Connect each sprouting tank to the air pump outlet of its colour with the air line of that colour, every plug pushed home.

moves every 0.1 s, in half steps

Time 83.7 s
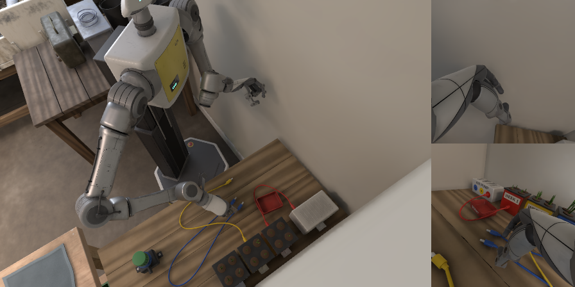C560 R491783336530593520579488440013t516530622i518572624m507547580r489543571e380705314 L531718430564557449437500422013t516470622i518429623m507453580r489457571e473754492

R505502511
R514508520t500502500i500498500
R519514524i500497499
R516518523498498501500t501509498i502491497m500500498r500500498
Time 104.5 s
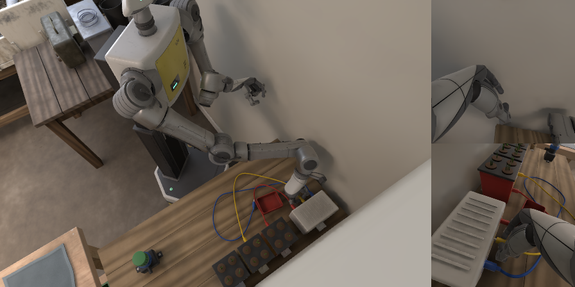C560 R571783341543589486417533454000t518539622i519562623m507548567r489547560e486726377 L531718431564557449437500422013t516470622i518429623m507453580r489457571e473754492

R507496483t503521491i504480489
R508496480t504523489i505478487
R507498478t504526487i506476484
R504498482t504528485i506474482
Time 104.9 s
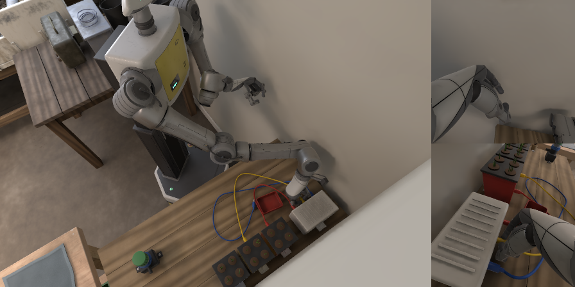C560 R572783340543589486417532454000t518540622i519562623m507548567r489547560e488724376 L531718431564557449437500422013t516470622i518429623m507453580r489457571e473754492

Rt503528486
Rt503528486i506474483
Rt503528486
R504498485t503526487i505476485
R502496495t502521491i504481489
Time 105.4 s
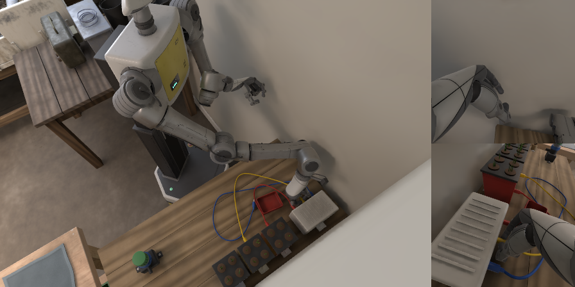C560 R572783340543589486417532454000t518539622i519561623m507548567r489547560e488723376 L531718431564557449437500422013t516470622i518429623m507453580r489457571e473754492

R500496504t501514494i502487493
R498496505500498500500t500505498i501495498
Rt500499500i500499500
Ri500500499
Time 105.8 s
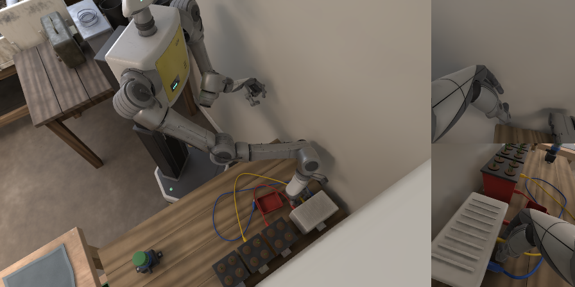C560 R572783340543589486418532454001t518539622i519563623m507548567r489547560e487724377 L531718430564558449437500422013t516470622i518429623m507453580r489457571e473754492

Rt500499500i500500499
R499498503i500500499
Rt500497500i500502500
Rt500496500i500503500
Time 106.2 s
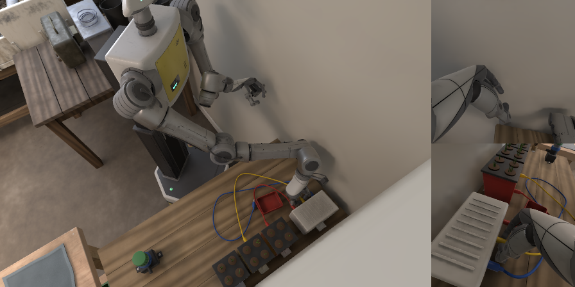C560 R572783340543589486418532453004t517536622i519565623m507548567r489547560e487724377 L531718430564557449437500422013t516470622i518429623m507453580r489457571e473754492

Ri500503499
hold
R496496502
R489484505
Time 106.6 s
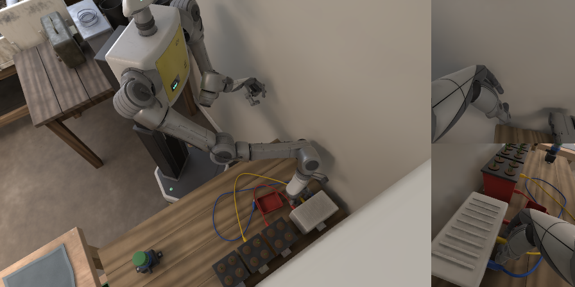C560 R572783340543589486418532453008t517534622i519567622m507548567r489547560e487724377 L531718431564557449437500422013t516470622i518429623m507453580r489457571e473754492

R481472507499500498500t500498500i499503501m500499503r500499503
R463460503491500496500t499496500i499504501m500498507r500498506
R444454490479500490500m500499509r500497507
R419462474464496482500m500499508r500498507e400576475
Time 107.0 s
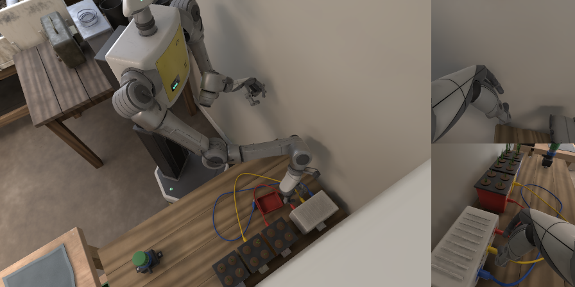C560 R564774339548585478420532450012t516531622i518571623m507547575r489544567e478733376 L531718431564557449437500422013t516470622i518429623m507453580r489457571e473754492

R402472458452490477500m500500506r500499505e367582460
R387486445452482475500e342576445
R380494440457474477500e326566454
R378500436474468489500r500500501e333552479
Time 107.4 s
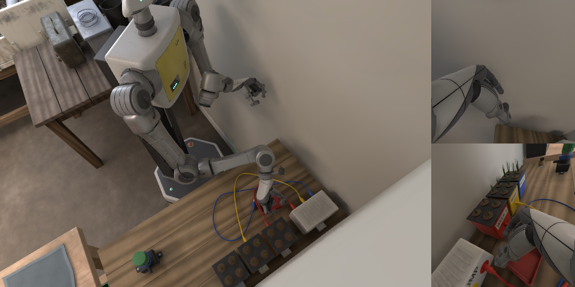C560 R541771327565567463433525430013t516530622i518572623m507547580r489543571e447749367 L531718430564557449437500422013t516470622i518429623m507453580r489457571e473754492

R380500435487464502500e344532480
R380504435491466509500e350510461
R379510438491472509500e351494450
R377514443488480506500e355484457
